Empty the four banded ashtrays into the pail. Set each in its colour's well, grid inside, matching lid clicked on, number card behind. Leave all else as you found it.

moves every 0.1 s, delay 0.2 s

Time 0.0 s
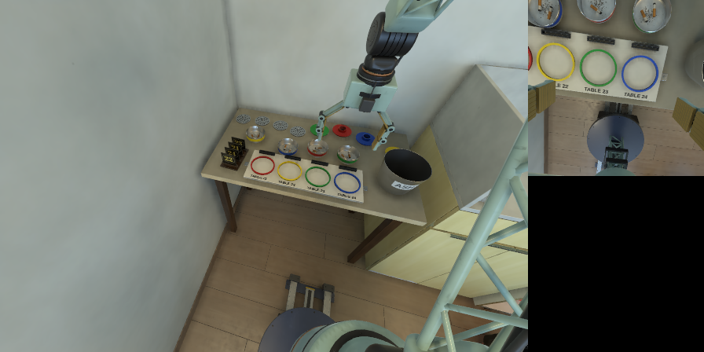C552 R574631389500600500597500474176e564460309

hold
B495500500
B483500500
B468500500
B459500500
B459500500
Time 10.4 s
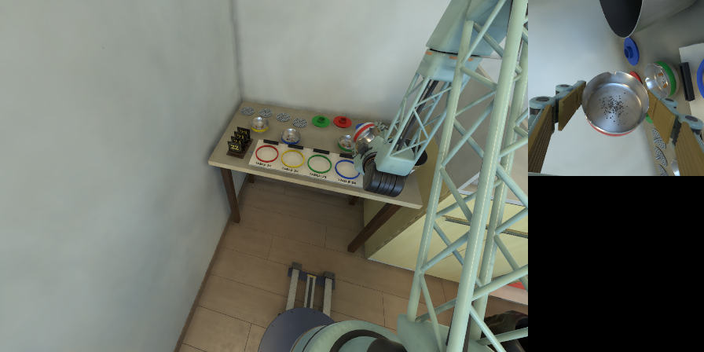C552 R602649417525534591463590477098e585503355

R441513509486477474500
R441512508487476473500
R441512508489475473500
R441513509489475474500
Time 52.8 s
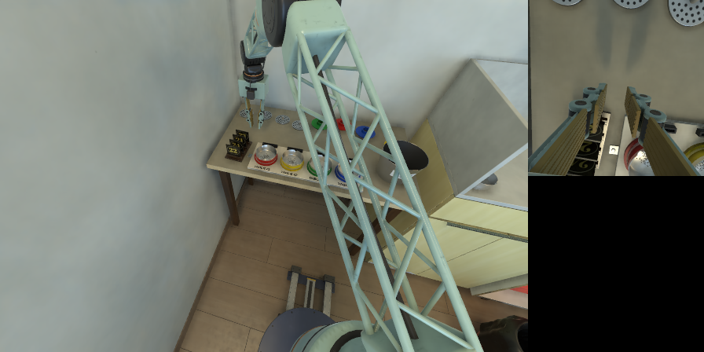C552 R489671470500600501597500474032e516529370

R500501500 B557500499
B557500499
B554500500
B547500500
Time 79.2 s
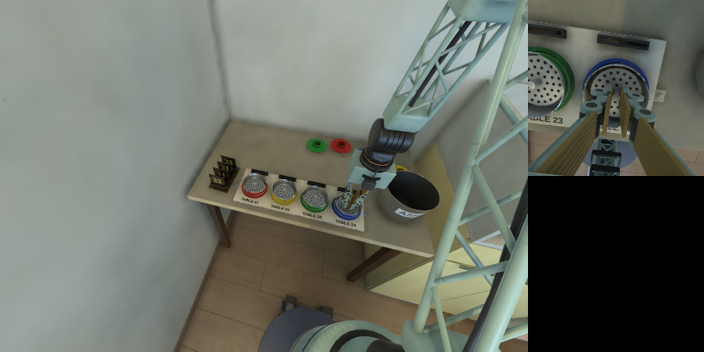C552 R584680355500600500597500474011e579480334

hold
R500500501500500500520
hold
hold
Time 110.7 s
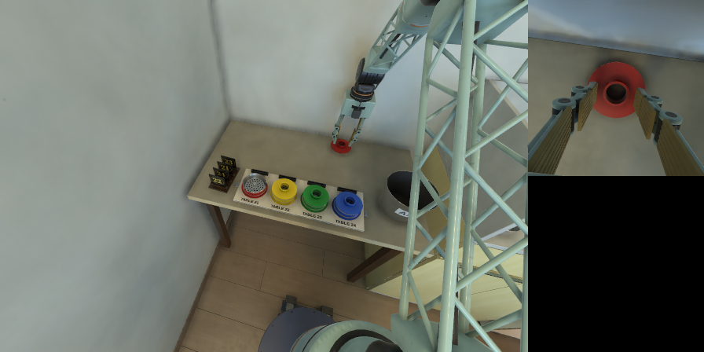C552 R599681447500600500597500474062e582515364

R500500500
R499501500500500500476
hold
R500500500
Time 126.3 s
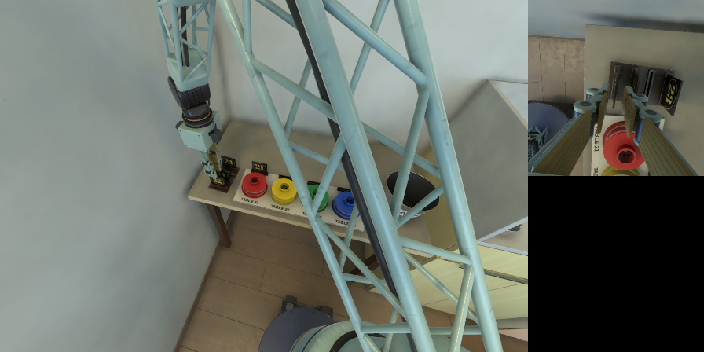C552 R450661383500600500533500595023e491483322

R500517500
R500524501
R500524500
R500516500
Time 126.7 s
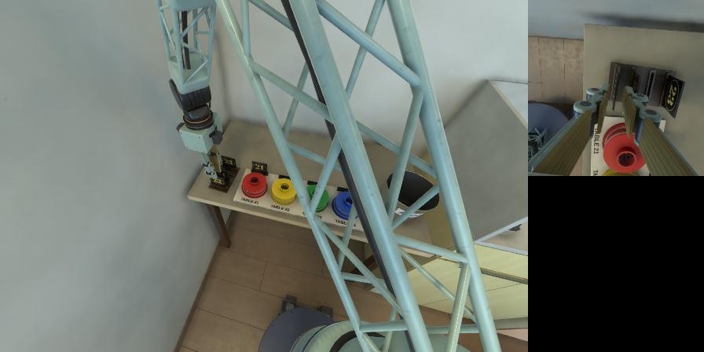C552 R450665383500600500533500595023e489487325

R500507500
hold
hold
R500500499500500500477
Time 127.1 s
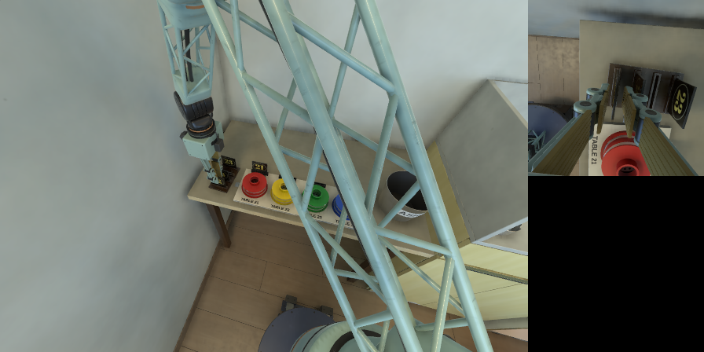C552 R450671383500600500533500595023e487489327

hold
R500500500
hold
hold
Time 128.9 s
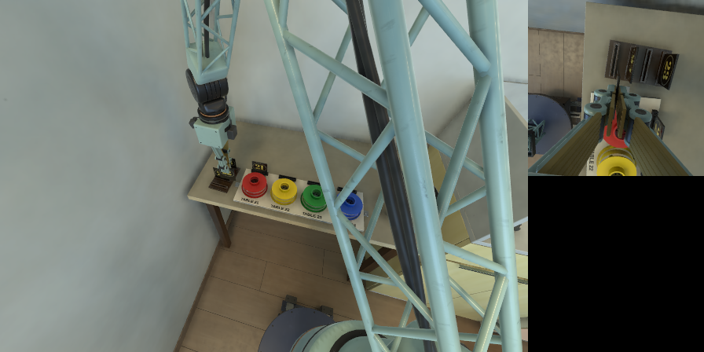C552 R468653381498600501529499596003e504474317

R558488501
R558497507498499498500
R557505511499499498500
R555513517
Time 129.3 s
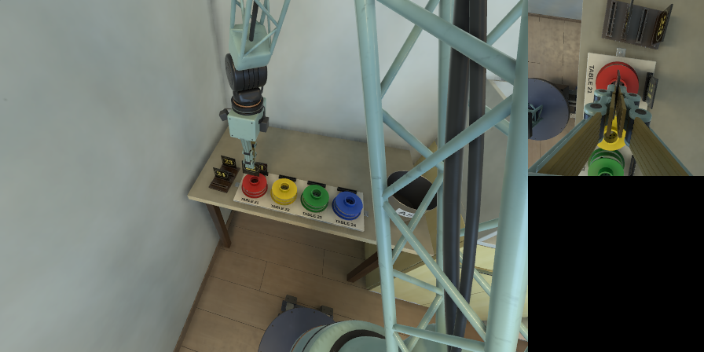C552 R493647381498600500526500596003e520467316

R554518519500500497500
R551522520
R547524519
R533522514
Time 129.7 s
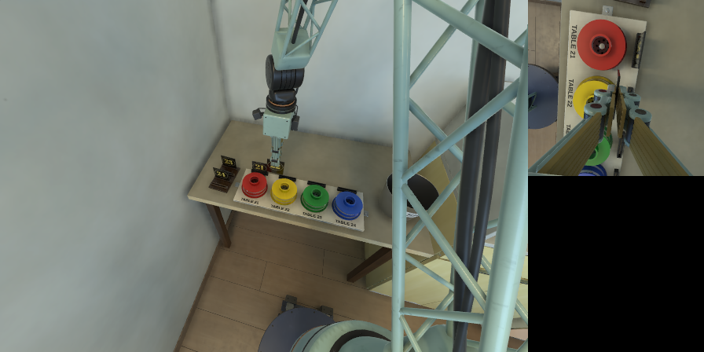C552 R517654388498600499526502597003e532471325

R517520508
R506516503
R501512501
R499507500
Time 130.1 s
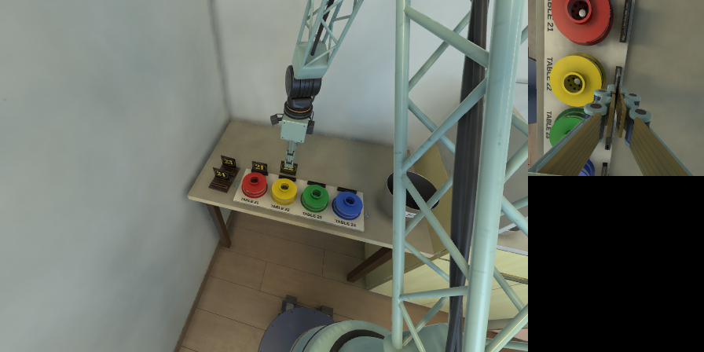C552 R526663392500600499526501596003e537477333

R499505500
R500503500
hold
hold
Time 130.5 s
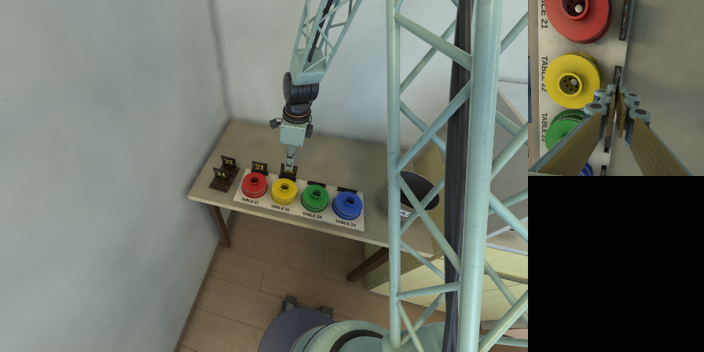C552 R526665392500600500526500597003e536478334

R500502500
R500504499
R500507500
R500507500
R500505500
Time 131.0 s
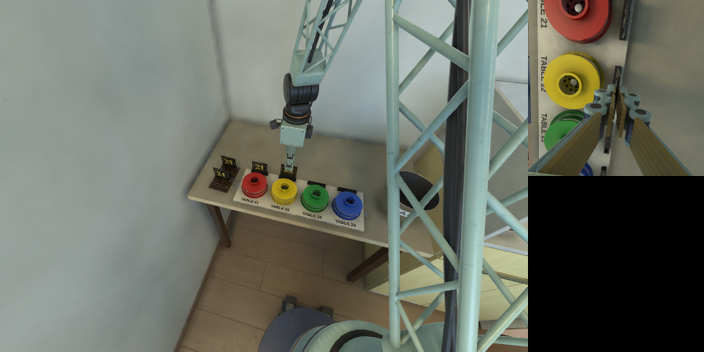C552 R526666392500600500526500597003e536479335

hold
hold
R500503500
R500506500
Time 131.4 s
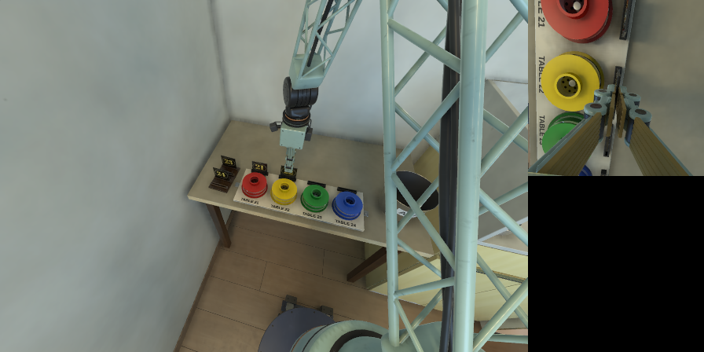C552 R526668392500600500526500597003e536480336

R500506500
R500503500500500500517
R500502500
R500501500
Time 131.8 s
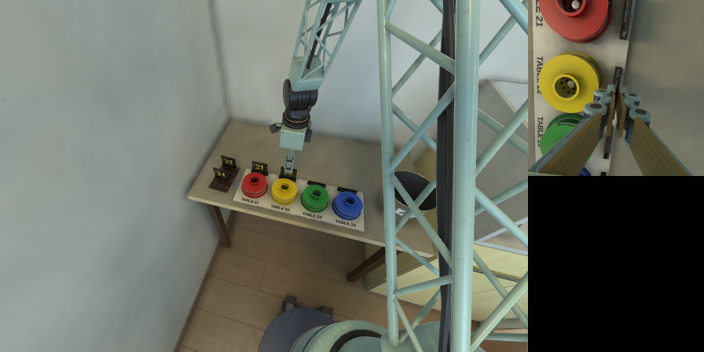C552 R526670392500600500526500597003e535481338

hold
R500498500
R500489500
R498479500
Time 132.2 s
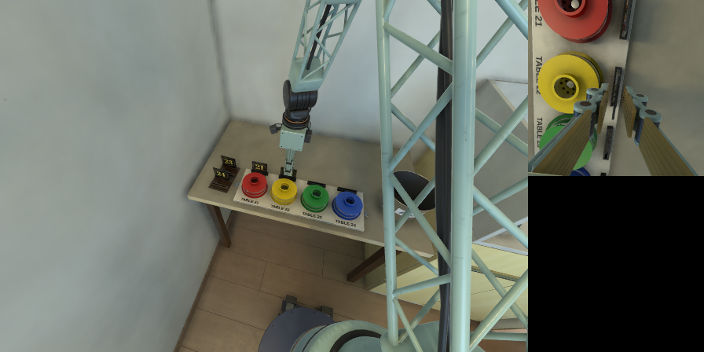C552 R526670392500600500526500597023e535481338

R487476503
R473482508
R456491512
R444497515
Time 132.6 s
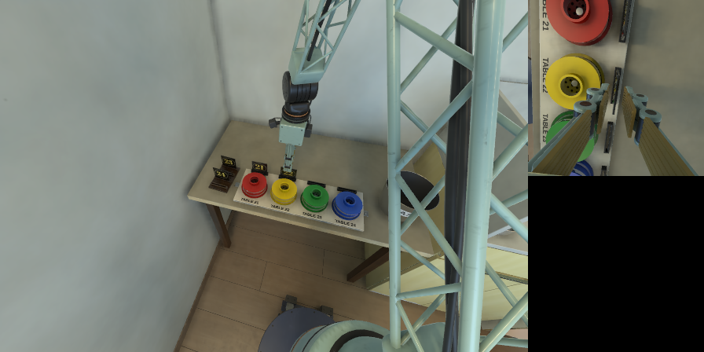C552 R522662393500600500526500597023e533477332

R438501517500501500500
R438502516
R438501516501502502500
R438501516501502502500
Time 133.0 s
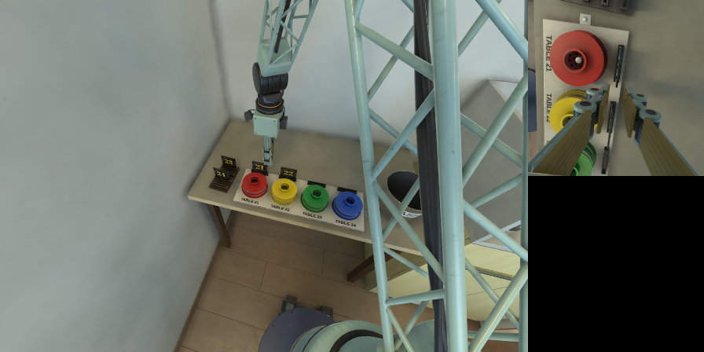C552 R498660400502600499527500596023e517482334

R439500516501502502500
R441501515501503502500
R453501512501503502500
R467501509
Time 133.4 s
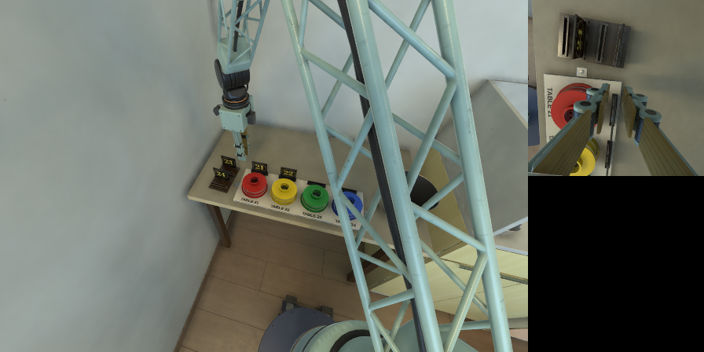C552 R471660407502600499530500595023e502489335

R484500505
hold
hold
hold
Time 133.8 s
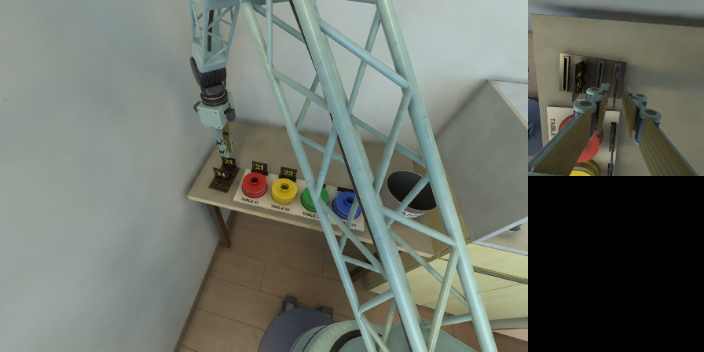C552 R459661410502600500532500595023e497492336

hold
R500511500
R500522500
R500526501
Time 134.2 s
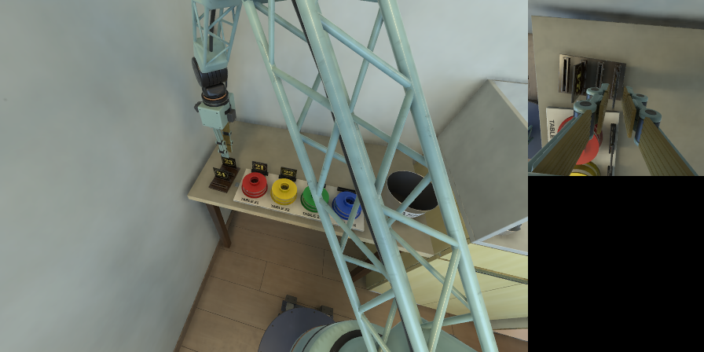C552 R459661410500600500532500595023e497493337

R500520500
R500512499
hold
R500499500
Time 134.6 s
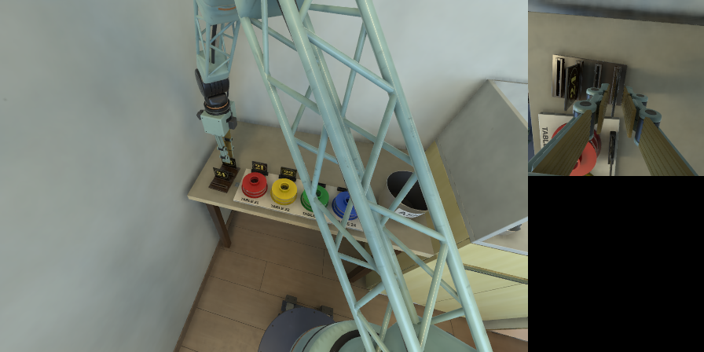C552 R459671410500600500532500595023e495498341

R500499500500500500477
R500500500
hold
hold
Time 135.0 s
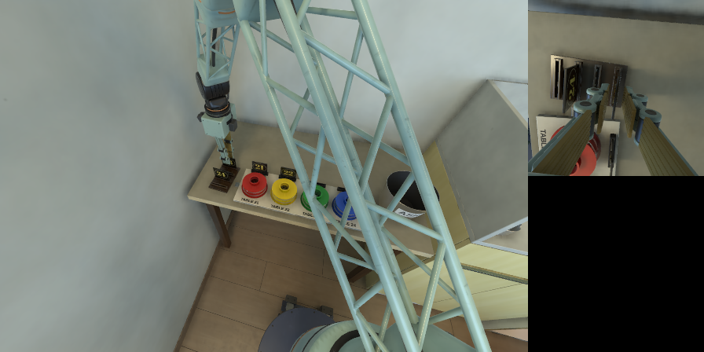C552 R459671410500600500532500595017e495498341

hold
hold
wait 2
R500494500
R500488500
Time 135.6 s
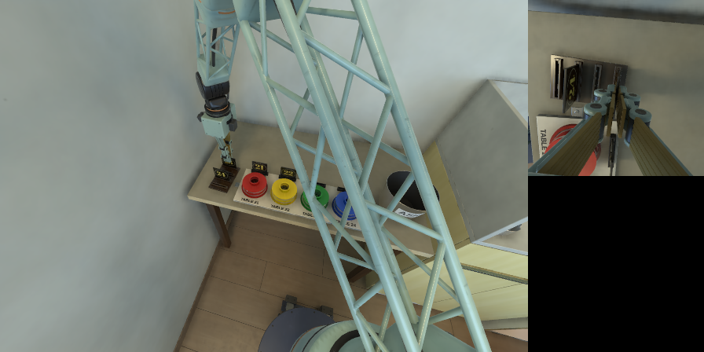C552 R459671410500600500532500595003e495498341

R500485500
R501487500
R507486501
R516483502
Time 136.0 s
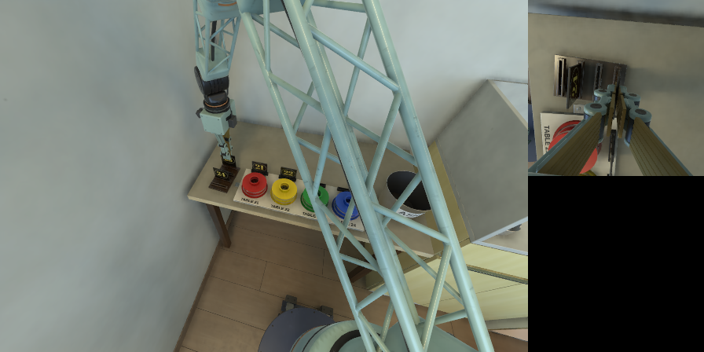C552 R460666410500600500532500595003e497495338

R535484504
R552488506
R560490508499499501500
R560491506
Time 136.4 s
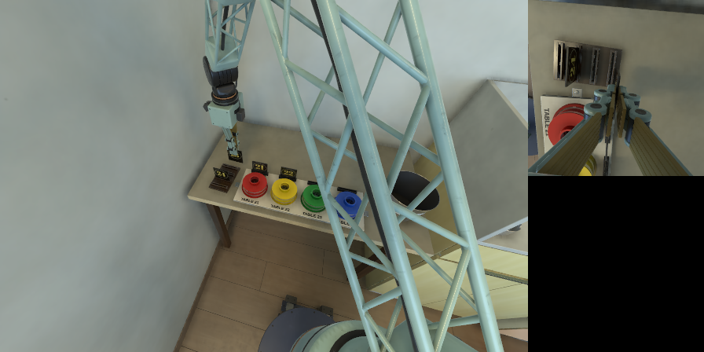C552 R474659411500600501532499595003e506489337

R561492504
R561493500500499498500
R561497494
R559499489500499498500
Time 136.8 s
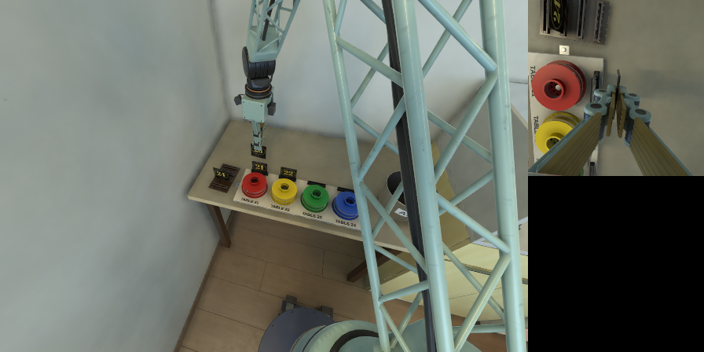C552 R501656413498600500530501595003e524483337

R558501482500498498500
R557504476
R553506471499498498500
R551509468
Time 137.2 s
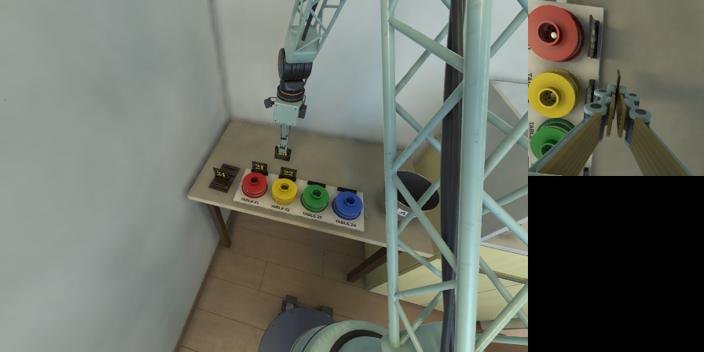C552 R526656406498600501528500596003e538478334

R550510465499499497500
R548510464499499498500
R541508468
R533507475
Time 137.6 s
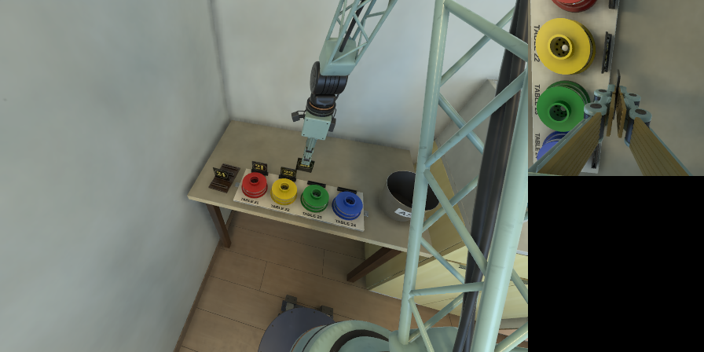C552 R549660391498600501526499596003e551474330

R518508486
R506510496
R500508500
R500505500
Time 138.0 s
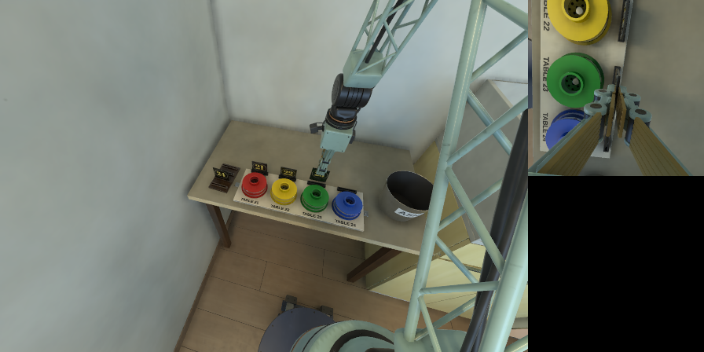C552 R558664384499600501526500596003e557474330

hold
hold
hold
R499502500
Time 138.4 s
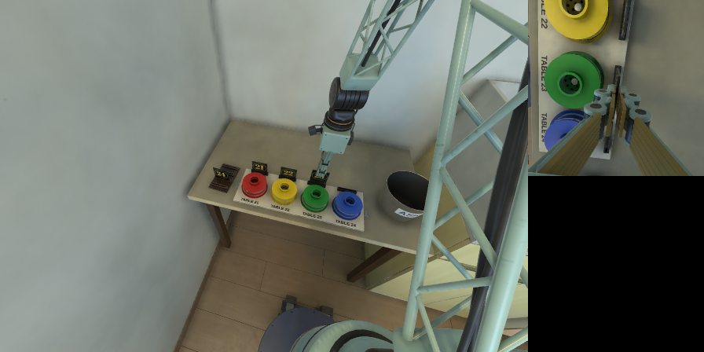C552 R558665384500600500526500596003e557475331

R500504500
R500507500
R500507500
R500505500
hold
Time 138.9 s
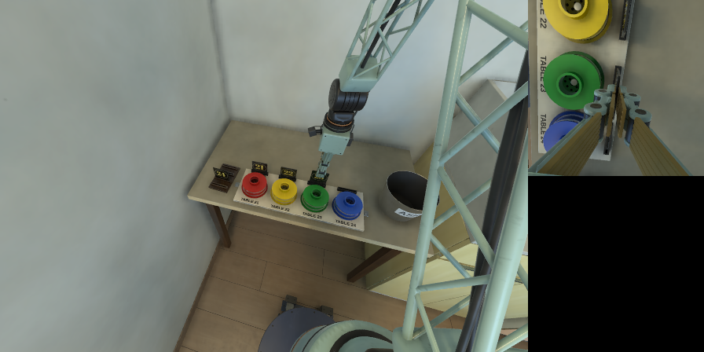C552 R558667384500600500526500596003e557476333

hold
hold
R500503500
R500506500
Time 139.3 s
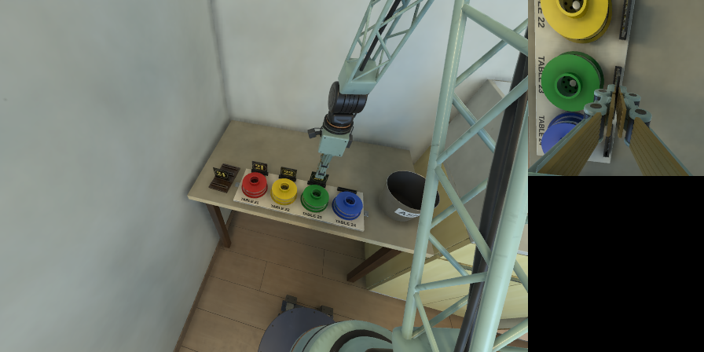C552 R558668384500600500526500596003e557476334

R500506500
R500503500500500500517
R500502500
hold
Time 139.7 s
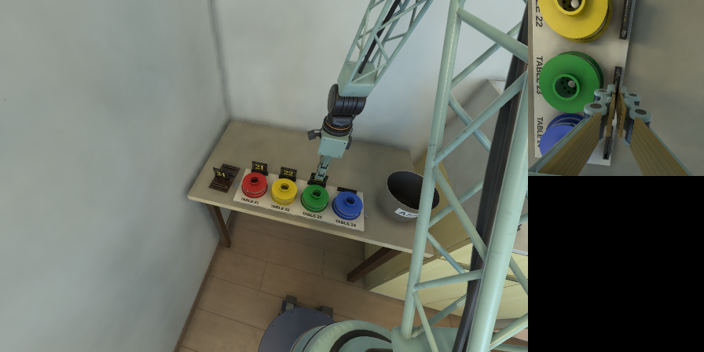C552 R558670384500600500526500596003e557478335

hold
R500498500
R500489500
R498480500
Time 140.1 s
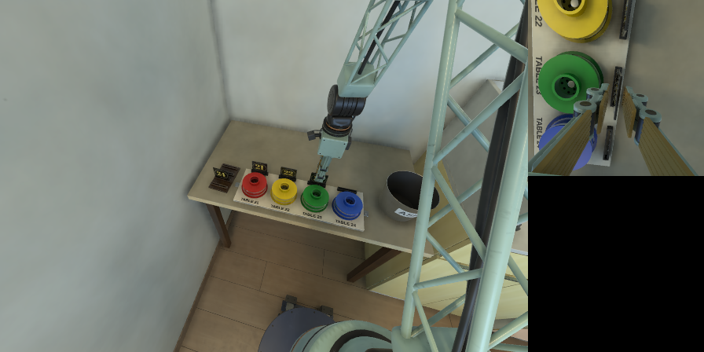C552 R558670384500600500526500596023e557478335

R489477500
R477482502
R459490504500499499500
R446496505
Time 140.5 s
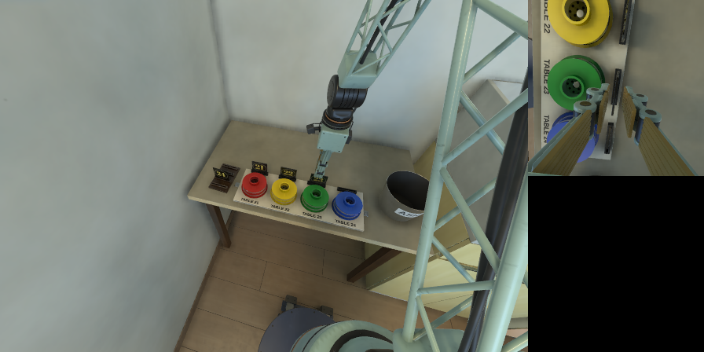C552 R553661384500600500526500596023e553472329

R439500505
R440501504
R439501504
R439500505
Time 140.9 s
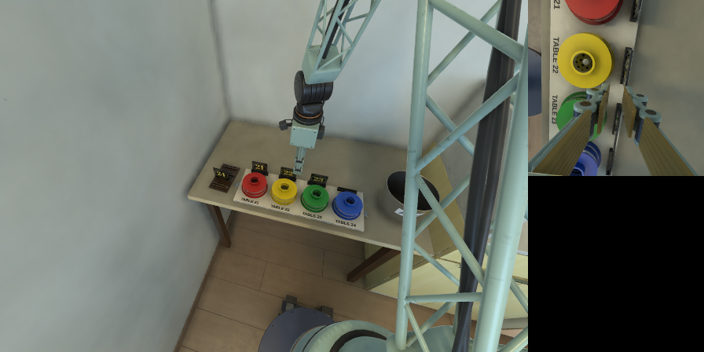C552 R528660386502600500526499597023e536473328

R440500504500501503500
R440500505
R440501505500501502500
R439501505500502502500
